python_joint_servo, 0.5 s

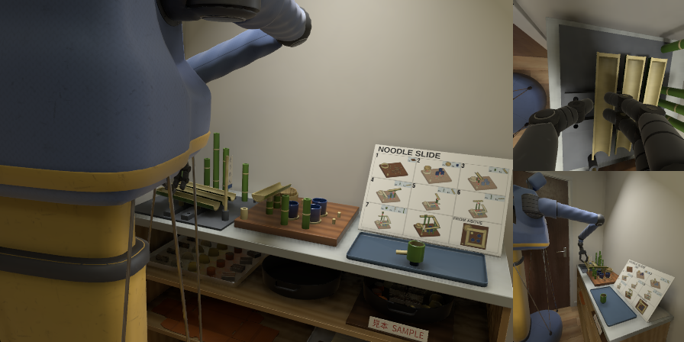R joints 88 7 -117 107 -65 -25 -159, 646 111 900, 26 2 -96, 94 -22 25, 17, tips 0 -20 177, 15 19 178, -15 19 178. Torso joints 870. Base. Camera -751 -499 1341, 94 22 -24, 23 -97 3
arm.servo_j([1.541, 0.120, -2.049, 1.859, -1.131, -0.433, -2.782])
arm.gripper.move(0.017)
arm.move_thumb(0.000, -0.020, 0.177)
arm.move_index(0.015, 0.019, 0.178)
arm.move_middle(-0.015, 0.019, 0.178)
torso.move(0.870)
base.move(0.000, 0.000, 0.000)

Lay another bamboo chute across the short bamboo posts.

arm.servo_j([1.510, 0.116, -2.072, 1.832, -1.103, -0.463, -2.814])
arm.move_thumb(0.000, -0.021, 0.177)
